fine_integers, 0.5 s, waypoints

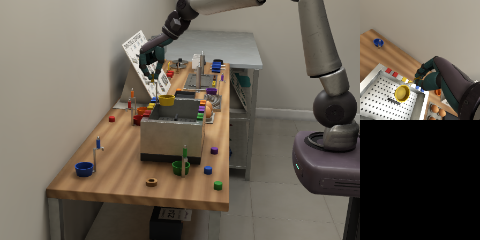R 592 -166 242, -5 0 -100, 100 -1 -5, 2, tips 15 38 125, 23 54 125, 7 56 126, -10 43 56, -22 42 51. Base. Camera 376 1267 593, 8 -94 -33, -99 -10 3
59210,-16577,24180,-22058,-21895,545,208,1548,3779,12502,2328,5401,12501,667,5573,12644,-989,4301,5590,-2188,4181,5081,0,0,0

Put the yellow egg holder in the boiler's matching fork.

59141,-16655,20324,-22060,-21896,547,0,1550,4824,12106,2257,5135,12402,612,4869,12338,-1006,4325,5580,-2154,4181,5074,-50,-47,0
